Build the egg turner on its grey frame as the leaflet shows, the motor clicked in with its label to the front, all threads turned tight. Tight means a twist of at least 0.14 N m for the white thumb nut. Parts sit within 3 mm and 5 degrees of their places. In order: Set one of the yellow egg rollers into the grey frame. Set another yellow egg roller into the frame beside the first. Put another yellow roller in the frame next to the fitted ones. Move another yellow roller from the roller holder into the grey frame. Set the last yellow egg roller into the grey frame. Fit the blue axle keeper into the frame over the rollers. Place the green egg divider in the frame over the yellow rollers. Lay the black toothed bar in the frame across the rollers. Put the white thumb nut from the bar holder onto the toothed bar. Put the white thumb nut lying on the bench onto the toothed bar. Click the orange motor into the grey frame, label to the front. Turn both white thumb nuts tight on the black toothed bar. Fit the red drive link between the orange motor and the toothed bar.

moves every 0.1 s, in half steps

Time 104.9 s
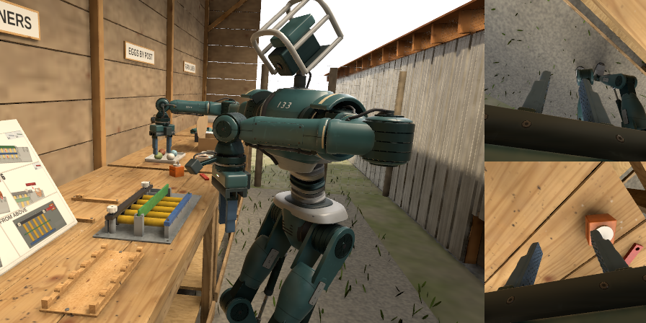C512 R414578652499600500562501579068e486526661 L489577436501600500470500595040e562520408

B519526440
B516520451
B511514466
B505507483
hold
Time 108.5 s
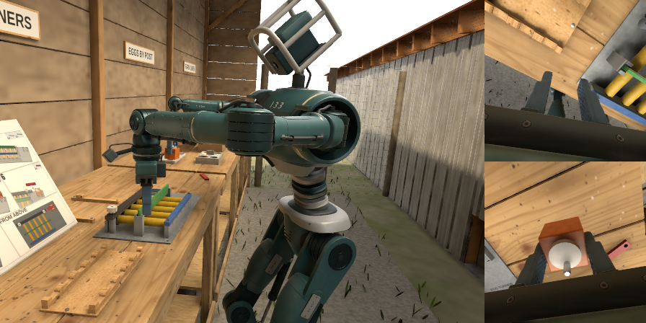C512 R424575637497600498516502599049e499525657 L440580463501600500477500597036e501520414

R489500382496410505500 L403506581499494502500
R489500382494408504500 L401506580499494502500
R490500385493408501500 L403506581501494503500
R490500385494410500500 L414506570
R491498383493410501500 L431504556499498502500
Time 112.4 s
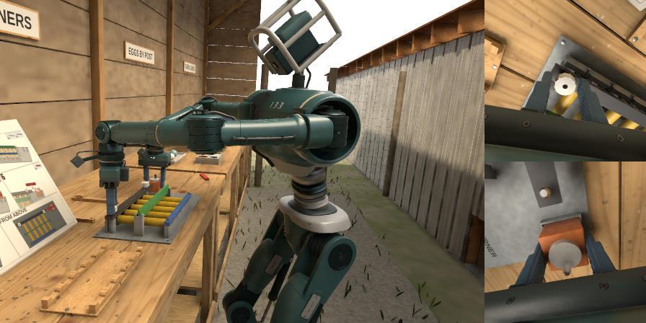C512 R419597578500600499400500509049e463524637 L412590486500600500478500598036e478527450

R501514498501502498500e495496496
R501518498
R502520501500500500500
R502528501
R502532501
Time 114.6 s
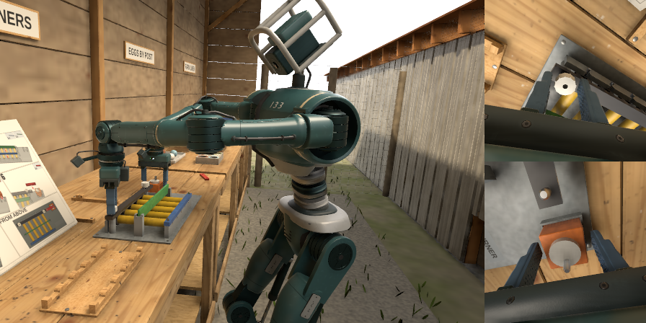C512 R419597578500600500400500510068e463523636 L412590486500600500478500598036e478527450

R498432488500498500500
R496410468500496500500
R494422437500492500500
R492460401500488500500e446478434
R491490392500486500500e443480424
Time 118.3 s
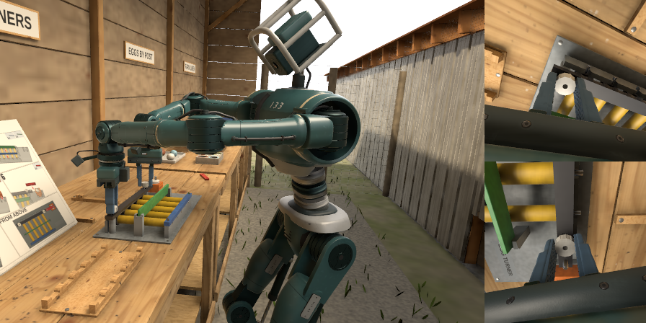C512 R417588552500600499400500497025e449521618 L412590486500600500500500600025e478527450

R500500500500604500500e499494497 L500500500500610500500
R500500500500606500500 L500500500500612500500
R500500500500608500500 L500500500500614500500
R500500500500608500500 L500500500500612500500
R500500500500608500500 L500500500500612500500
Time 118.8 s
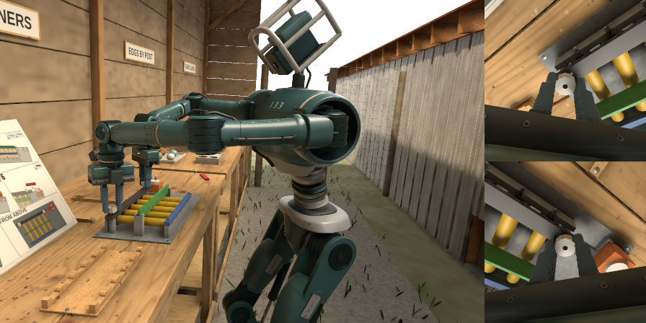C512 R417588552500600499441500581025e449520618 L412590486500600500585500553025e478527450

R500500500500608500500e499494497 L500500500500614500500
R500500500500606500500 L498500499500612500500
R500500500500608500500 L498500499499612502500
R500500500500606500500 L498500499499612502500
R500500500500608500500 L498500499500612500500
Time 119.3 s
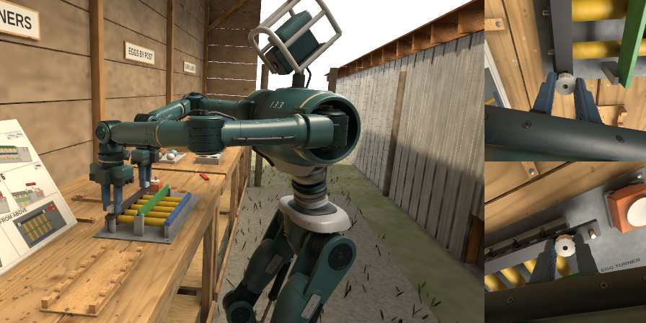C512 R417588552499600499534501594025e449520618 L412590486500600500589500454025e478527450

R500500500500608500500e499496497 L498500499500612500500
R500500500500608500500 L498500499499614502500
R501500498500608500500 L498500499499614502500
R501500498500606500500 L498500499500612500500
R501500498500606500500e500498500 L498500499500612500500
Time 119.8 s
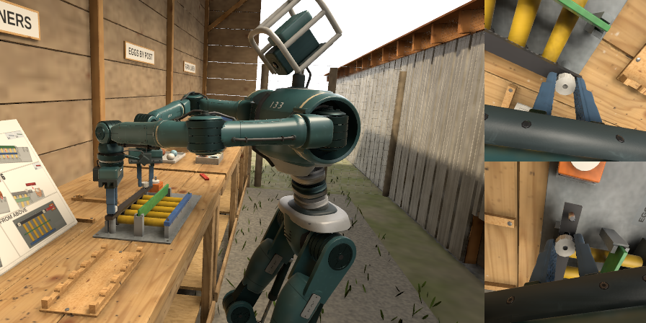C512 R417589552499600500597501524025e449520618 L412590486500600500507500400025e478527450

R500500500498584499500 L498500499499588502500
R500500500498542499500 L498500499499544502500
R500500500500512500500
hold
hold
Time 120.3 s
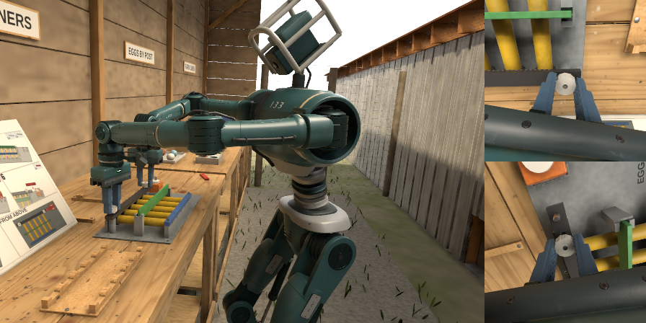C512 R417589552500600499599500486025e449520618 L412590486500600500467500406025e478527450

R500500500500500500510 L498500499500498500510
R500500500500500500509 L498500499500498500509
hold
hold
R500500500500474500500 L502500501500474500500
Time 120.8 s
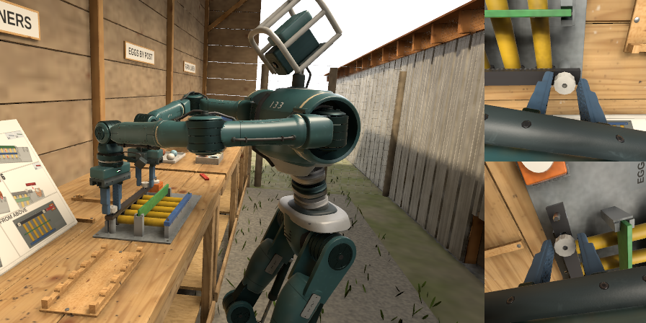C512 R417589552500600499599500488034e449520618 L412590486500600500469500405034e478527450

R500500500500426500500 L502500501500426500500
R500500500500392500500e499496497 L500500500500392500500
R500500500500382500500 L500500500500382500500
R500498500500380500500 L500500500500380500500
R500500500500378500500 L500500500500378500500
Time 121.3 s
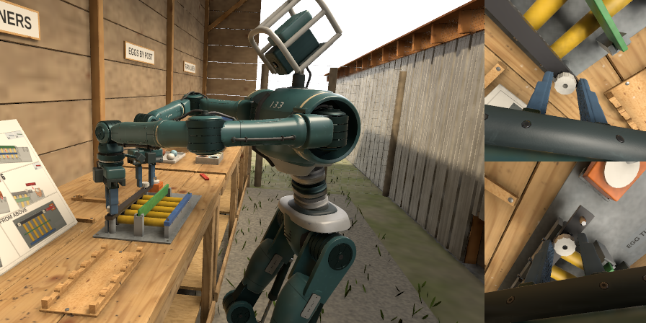C512 R417588552500600499565500576034e449520618 L412590486500600500563500422034e478527450

R500500500500378500500 L500500500500378500500
R500500500500378500500e499498497 L500500500502378501500
R500500500500378500500 L500500500502378501500
R498500499500380500500 L500500500500380500500
R500500500500380500500 L500500500500380500500
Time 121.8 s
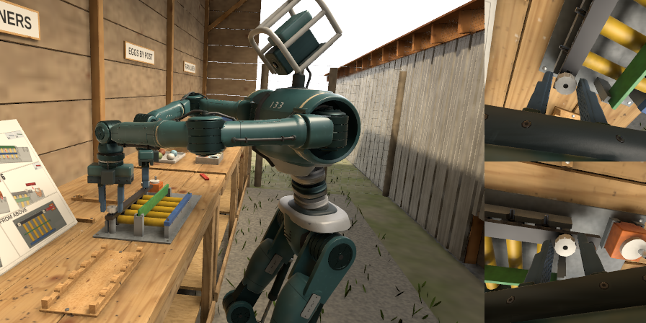C512 R417588552500600500461500592034e449520618 L412590486500600500598500521034e478527450

R500500500498380499500e500500500 L500500500500380500500
R500500500498378499500 L500500500500378500500
R500500500499378502500 L500502500500378500500
R500502500499378502500 L500502500500380500500
R500500500500378500500e499496497 L500500500500378500500
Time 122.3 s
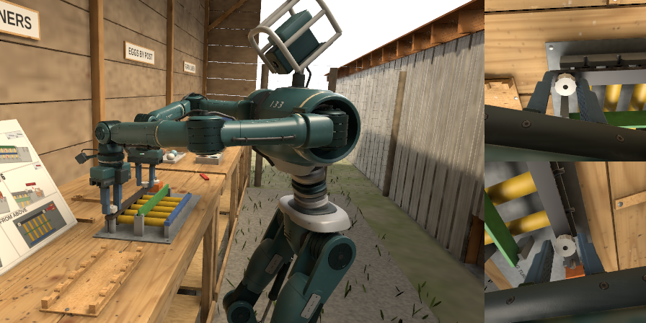C512 R417589552500600499400500506034e449521619 L412590486500600500525500597034e478527450

R500500500500380500500 L500498500500378500500
R500500500500380500500 L500500500500378500500
R502502501500378500500 L500502500500380500500
R500500500500378500500 L500500500500378500500
R500498500500380500500e499496497 L500500500500380500500e501500498
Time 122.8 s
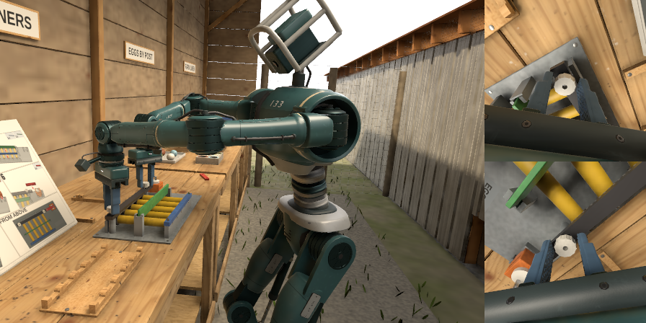C512 R417589552500600499450499414034e449521619 L412590486500600500424500565034e478527450

R500498500500378500500 L500500500500378500500
R500498500500378500500 L500498500500378500500
R500500500500378500500 L500496500500378500500
R500502500500378500500e499498497 L500500500500378500500e503490499
R500500500500380500500 L500502500500380500500
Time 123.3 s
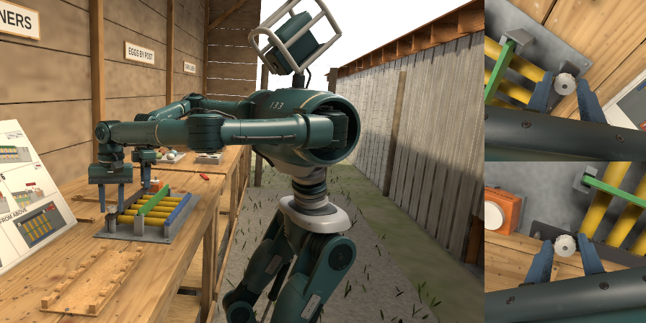C512 R417588552500600499555499417034e449521619 L412590486500600500408500461034e477526450

R498500499500406500500 L500500500500406500500
R500502500500452500500 L500500500500452500500
R500500500 L500500500
hold
hold
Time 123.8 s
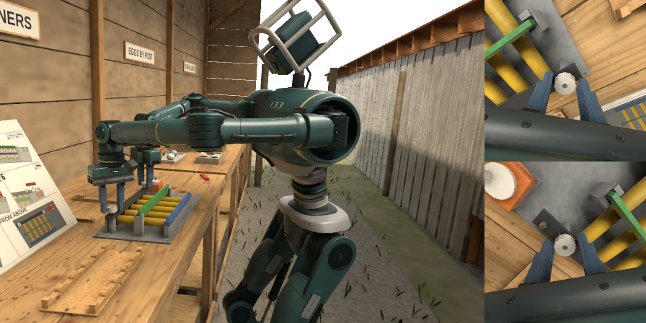C512 R417588552500600499579500439034e449521618 L412590486500600500425500434034e477526450

R500500500500502500487 L500500500500502500487
hold
L500500500500500500500
hold
R500500500500526500500 L500500500500526500500
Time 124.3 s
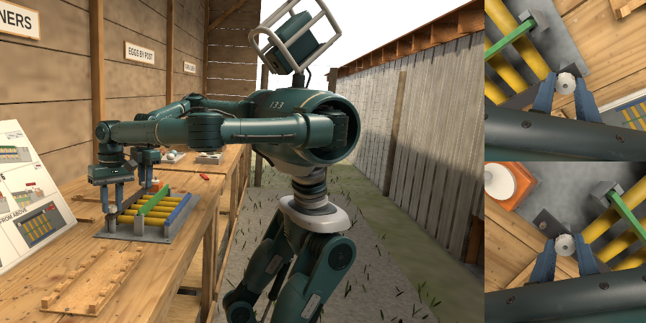C512 R417588552500600499577500437026e449521619 L412590486500600500423500436026e477526450

R500500500500572500500 L500500500500574500500
R500500500500608500500e499496497 L500500500500608500500
R500500500500620500500 L500500500500620500500
R500500500500620500500 L498500499500620500500
R500500500500620500500 L498500499500620500500
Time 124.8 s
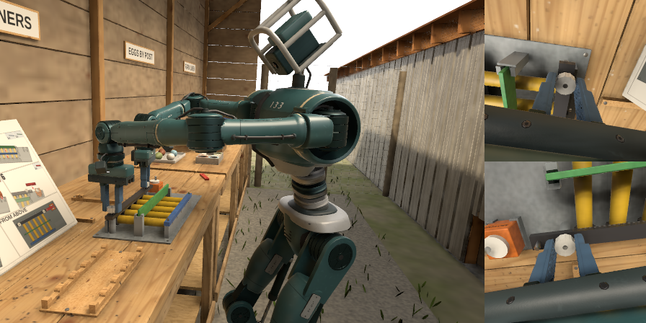C512 R417588552500600499490499401026e449521619 L412590486500600500404500529026e477526450

R500500500500622500500e499496497 L498500499500622500500
R500500500500622500500 L498500499500622500500
R500500500500622500500 L498500499499620502500
R500500500500622500500 L498500499499622502500
R501500498500622500500e500496500 L498500499500622500500
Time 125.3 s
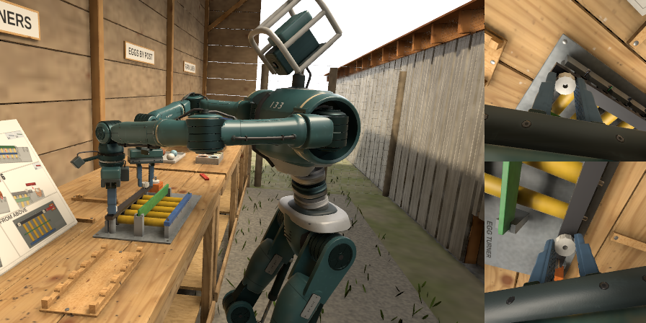C512 R417588552499600499406499465026e449521619 L412590486500600500483500599026e478527450

R501500498500622500500 L498500499500622500500
R501500498500620500500 L498500499499620502500
R500500500498622499500 L498500499499622502500
R500500500498622499500e499496497 L498500499499622502500
R500500500500622500500 L498500499499622502500
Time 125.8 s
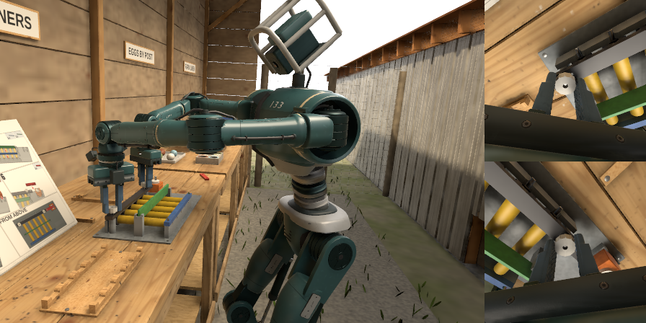C512 R417589552499600499427500568026e449520619 L412590486500600500580500560026e478527450

R500500500500622500500 L498500499499622502500
R500500500500622500500 L498500499499622502500
R500500500500622500500e499498497 L498500499499622502500
R500500500500622500500 L500500500499622502500
R500500500498622499500 L500500500499622502500
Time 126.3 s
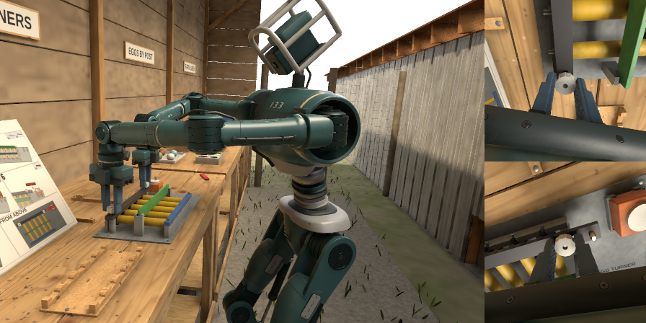C512 R417589552500600500529500596026e449520618 L412590486500600500589500454026e478527450

R500500500498622499500e499498497 L500500500500620500500
R500500500500620500500 L500500500500620500500
R500500500500622500500 L500500500500622500500
R500500500500622500500 L500500500500622500500
R500500500500622500500e499496497 L500500500500622500500
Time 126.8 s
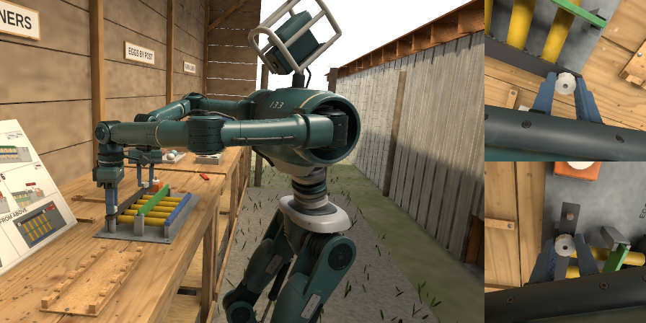C512 R417589552500600499598500518026e449520618 L412591486500600500499500400026e478527450

R500500500500596500500 L500500500499596502500
R500500500500548500500 L500500500499548502500
hold
R500500500500502500500
hold
hold
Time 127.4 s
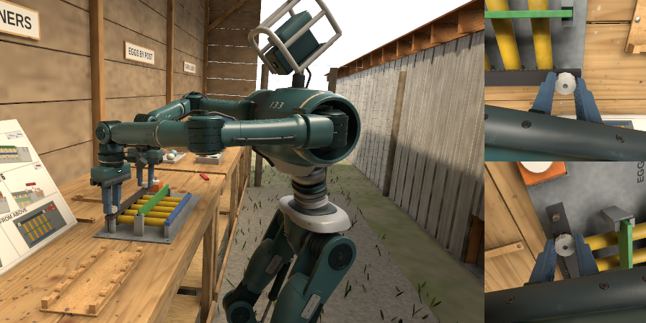C512 R417589552500600499599500485026e449519618 L412591486500600500468500405026e478527450

R500500500500500500510 L500500500500500500510
R500500500500500500508 L500500500500500500508
hold
hold
R500500500500472500500 L500500500500474500500
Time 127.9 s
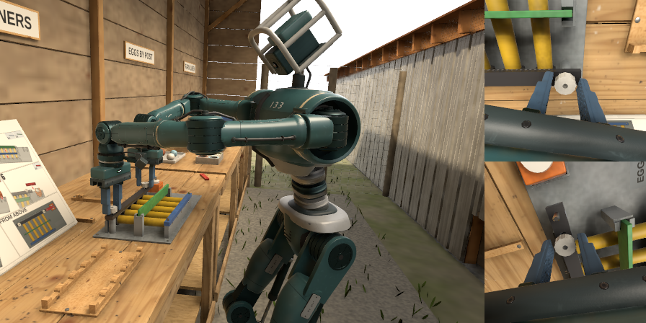C512 R417589552500600499599500485034e449519618 L412591486500600500468500405034e478527450

R500500500500426500500 L500500500500426500500
R500500500500392500500 L500500500500392500500
R500500500500380500500e500500500 L500500500500380500500
R500500500500380500500 L500500500500380500500
R500500500500378500500 L500500500500378500500
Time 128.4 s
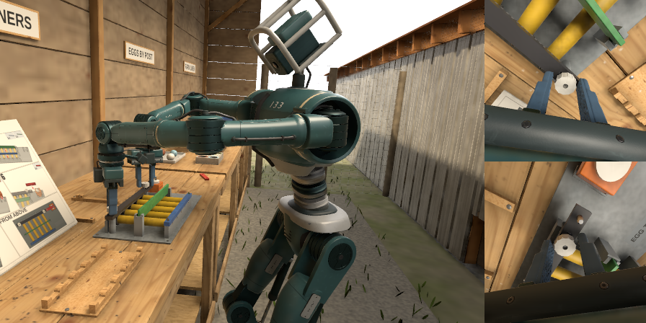C512 R417589552500600499573500568034e449520618 L412591486500600499553500415034e478527450

R500500500500378500500e499498497 L500500500502378501500
R500500500500380500500 L500500500502378501500
R500500500500378500500 L500500500502378501500
R500500500500378500500 L500500500500380500500
R500500500498380499500 L500500500500380500500
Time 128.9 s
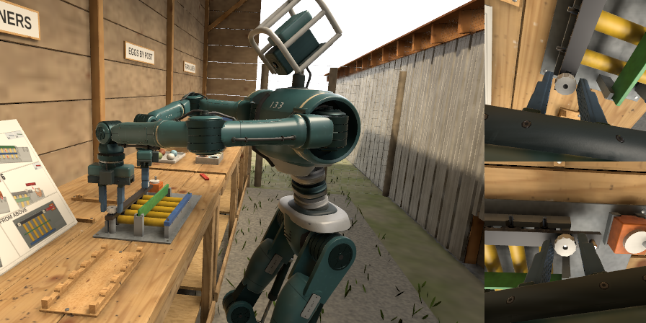C512 R417589552500600500472500596034e449520618 L412591486500600500599500510034e478527450

R500500500498380499500e500498500 L500500500500380500500
R500500500500380500500 L500500500502380501500
R500500500499380502500 L500500500502380501500
R500502500500380500500 L500502500500378500500
R500500500500378500500e499496497 L500500500500378500500
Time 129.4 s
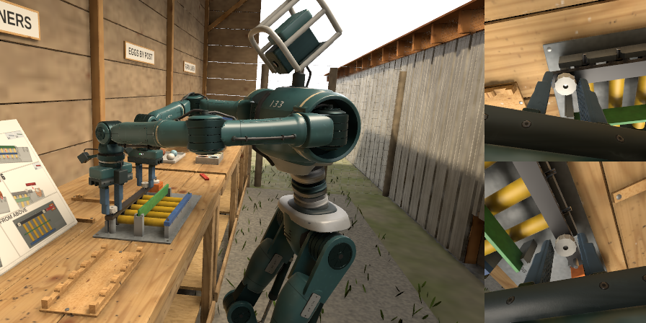C512 R417589552500600500402500518034e449521618 L412591486500600500535500594034e478527450

R500500500500378500500 L500500500500378500500
R500498500500378500500 L501500498500380500500
R500500500500378500500 L500502500500380500500
R500500500500380500500 L500500500502380501500
R500500500500380500500 L500500500502378501500
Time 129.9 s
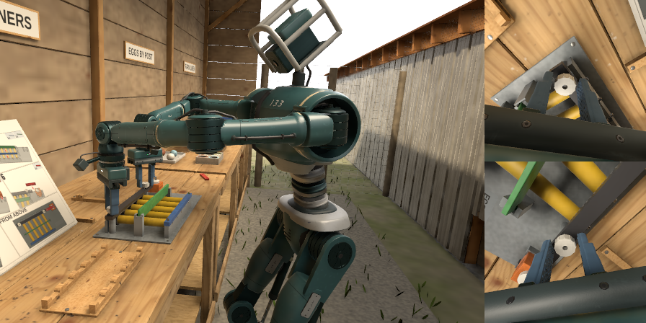C512 R417589552500600500440499420034e449521618 L412591486500600500433500574034e478527450

R500500500500378500500e501496498 L500500500500378500500
R500500500500378500500 L499500502500380500500e499498502
R500500500500378500500 L499498502500378500500
R500498500500380500500 L500496500500378500500
R500502500500380500500 L502502501502378501500
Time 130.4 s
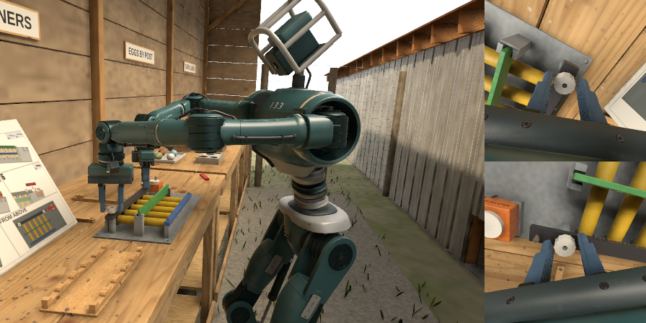C512 R417589552500600499545499411034e449521619 L412590486500600499404500472034e477526450

R498500499500406500500 L501502498502406501500
R500500500500452500500 L499500497500454500500
L500500500501486498500
hold
L500500500
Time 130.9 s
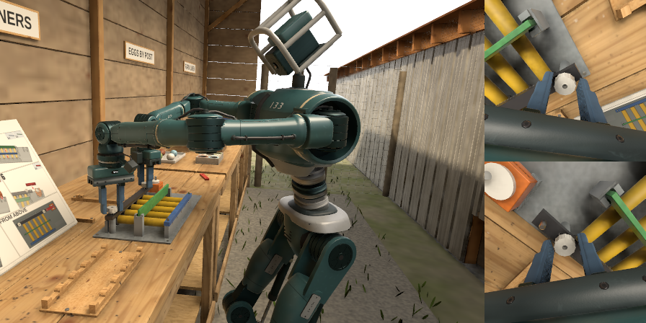C512 R417589551500600499578500438034e449521619 L412591486500600500425500434034e478527450

R500500500500500500487 L500500500500502500487
hold
hold
hold
hold
hold
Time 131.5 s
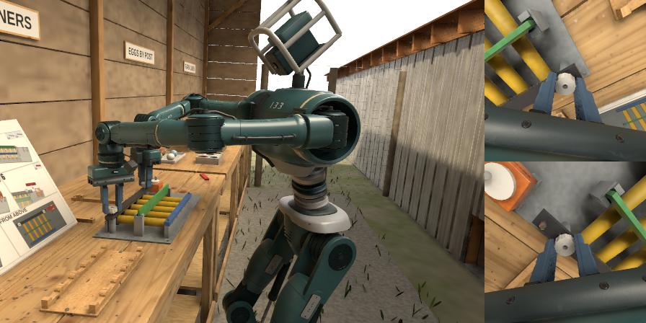C512 R417589552500600499578500438025e450521619 L412591486500600500424500435025e478527450

R500500500500528500500 L500500500500526500500
R500500500500574500500e499494497 L500500500499572502500
R500500500500608500500 L500500500499608502500
R500500500500618500500 L500500500500618500500
R500500500500622500500 L500500500500622500500
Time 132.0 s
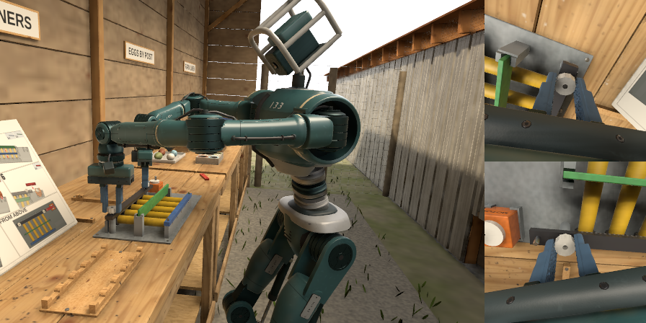C512 R417589552499600499511499401025e449521619 L412591486500600500400500507025e478527450

R500500500501620498500e500496500 L500500500500620500500
R500500500500622500500 L500500500499622502500
R501500498500620500500 L500500500499620502500
R501500498500620500500 L500500500500622500500
R501500498500622500500e500496500 L500500500500622500500
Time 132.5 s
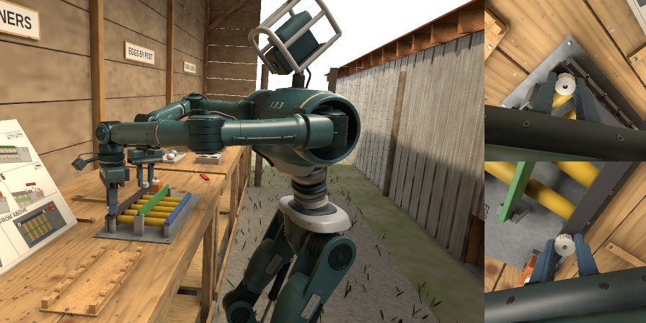C512 R417589552499600500416499445025e449521618 L412591486500600500462500592025e478527450

R501500498500622500500 L500500500500620500500
R501500498500622500500 L500500500500620500500
R501500498498620499500 L500500500500622500500
R501500498498620499500e499496497 L500500500500622500500
R501500498500620500500 L500500500499620502500
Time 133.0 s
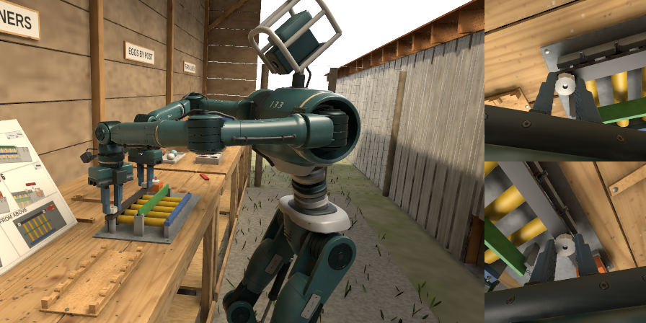C512 R417589552500600500414500550025e449520618 L412591486500600500565500576025e478527450

R501500498500620500500 L500500500499620502500
R500500500500622500500 L498500499500622500500
R500500500500622500500 L498500499498622499500
R500500500500622500500e499496497 L498500499499622502500
R500500500500622500500 L498500499499622502500
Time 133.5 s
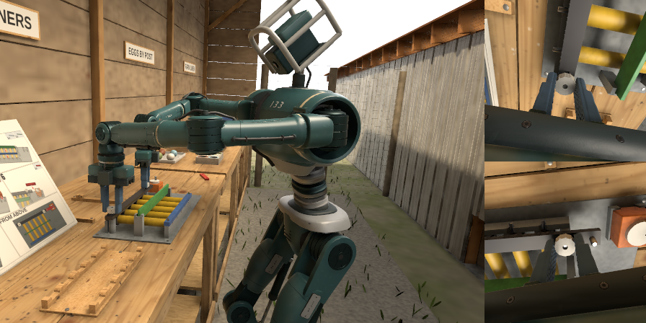C512 R417589552500600500496500600025e449520618 L412591486500600500599500486025e478527450

R500500500500620500500 L498500499500620500500
R500500500500620500500 L498500499500620500500
R500500500500622500500e499496497 L498500499500620500500
R500500500500622500500 L498500499499622502500
R500500500500620500500 L498500499499620502500
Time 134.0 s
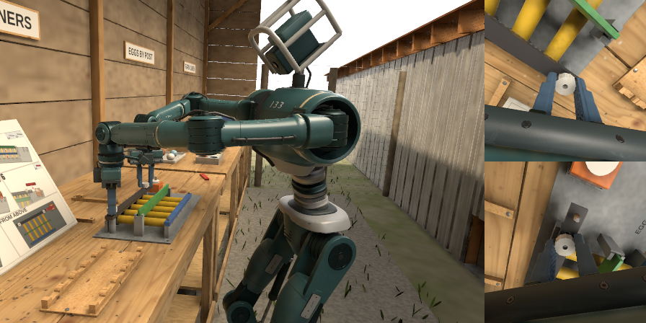C512 R417589552500600499592500539025e449520618 L412591486500600500521500402025e478527450

R500500500500620500500 L498500499500622500500
R500500500500594500500 L498500499500594500500
R500500500500548500500e499494497 L498500499499548502500
hold
hold
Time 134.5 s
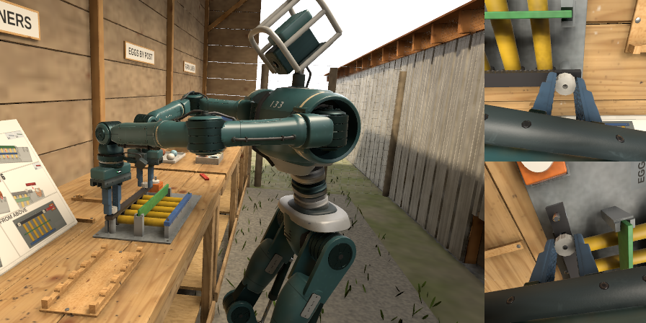C512 R417589552500600499599500486025e449519618 L412591486500600500467500406025e478527450

hold
R500500500500500500510 L498500499500498500510
R500500500500500500509 L498500499500498500509
hold
hold
R500500500500474500500 L502500501500474500500
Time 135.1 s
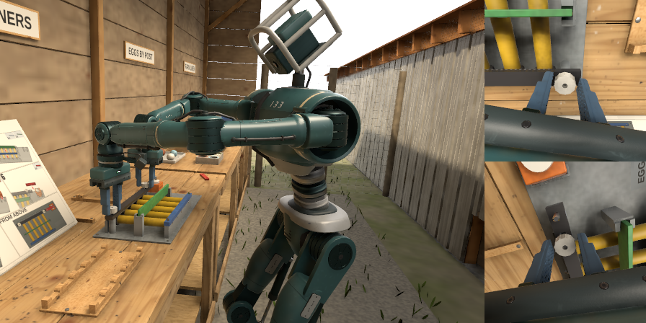C512 R417589551500600499599500486034e449519618 L412591486500600500468500405034e478527450

R500500500500426500500 L500500500500426500500
R500500500500392500500 L500500500500392500500
R500500500500382500500 L500500500500382500500
R500500500500378500500e499498497 L500500500500378500500
R500500500500378500500 L500500500500378500500
